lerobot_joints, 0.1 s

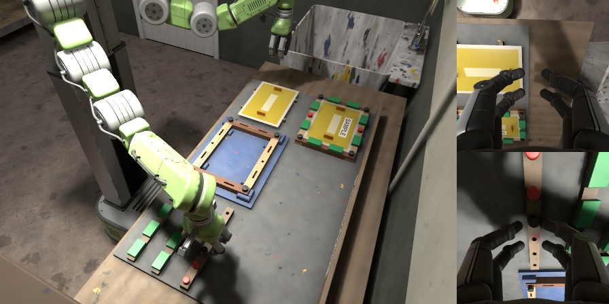R joints 23 23 36 39 143 126 -66, 573 -375 57, 0 14 -99, -100 0 0, 29, tips 18 -22 147, 18 22 146, -18 22 146, -18 -22 147. L joints 30 -6 66 59 105 165 -15, 455 412 152, 0 0 -100, 0 100 0, 24, tips 18 20 146, 18 -20 147, -18 -20 147, -18 20 147. Torso joints 727. Base. Camera 801 -720 813, -31 62 -72, 89 45 0
{"right_j1.pos": 23.4, "right_j2.pos": 22.6, "right_j3.pos": 36.2, "right_j4.pos": 39.0, "right_j5.pos": 143.2, "right_j6.pos": 125.6, "right_j7.pos": -66.3, "right_grip.pos": 23, "right_thumb_x.pos": 18.2, "right_thumb_y.pos": -22.4, "right_thumb_z.pos": 146.7, "right_index_x.pos": 18.4, "right_index_y.pos": 22.2, "right_index_z.pos": 146.4, "right_middle_x.pos": -18.4, "right_middle_y.pos": 22.3, "right_middle_z.pos": 146.3, "right_ring_x.pos": -18.4, "right_ring_y.pos": -22.0, "right_ring_z.pos": 146.7, "left_j1.pos": 29.9, "left_j2.pos": -6.5, "left_j3.pos": 66.0, "left_j4.pos": 58.8, "left_j5.pos": 104.5, "left_j6.pos": 165.1, "left_j7.pos": -15.5, "left_grip.pos": 19, "left_thumb_x.pos": 18.4, "left_thumb_y.pos": 19.9, "left_thumb_z.pos": 146.5, "left_index_x.pos": 18.4, "left_index_y.pos": -20.0, "left_index_z.pos": 146.8, "left_middle_x.pos": -18.4, "left_middle_y.pos": -20.0, "left_middle_z.pos": 146.8, "left_ring_x.pos": -18.4, "left_ring_y.pos": 20.1, "left_ring_z.pos": 146.9, "t1.pos": 726.6, "forward.pos": 0.0, "left.pos": 0.0, "turn_left.pos": 0.0}

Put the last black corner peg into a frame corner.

{"right_j1.pos": 23.5, "right_j2.pos": 22.7, "right_j3.pos": 35.6, "right_j4.pos": 39.0, "right_j5.pos": 143.7, "right_j6.pos": 124.9, "right_j7.pos": -66.0, "right_grip.pos": 18, "right_thumb_x.pos": 18.2, "right_thumb_y.pos": -17.4, "right_thumb_z.pos": 146.7, "right_index_x.pos": 18.4, "right_index_y.pos": 17.2, "right_index_z.pos": 146.4, "right_middle_x.pos": -18.4, "right_middle_y.pos": 18.3, "right_middle_z.pos": 146.3, "right_ring_x.pos": -18.4, "right_ring_y.pos": -17.0, "right_ring_z.pos": 146.7, "left_j1.pos": 29.9, "left_j2.pos": -6.4, "left_j3.pos": 66.0, "left_j4.pos": 58.8, "left_j5.pos": 104.5, "left_j6.pos": 165.1, "left_j7.pos": -15.5, "left_grip.pos": 19, "left_thumb_x.pos": 18.4, "left_thumb_y.pos": 19.9, "left_thumb_z.pos": 147.2, "left_index_x.pos": 18.4, "left_index_y.pos": -20.3, "left_index_z.pos": 147.0, "left_middle_x.pos": -18.4, "left_middle_y.pos": -20.3, "left_middle_z.pos": 147.0, "left_ring_x.pos": -18.4, "left_ring_y.pos": 20.0, "left_ring_z.pos": 147.0, "t1.pos": 726.5, "forward.pos": -0.2, "left.pos": 0.0, "turn_left.pos": 0.0}
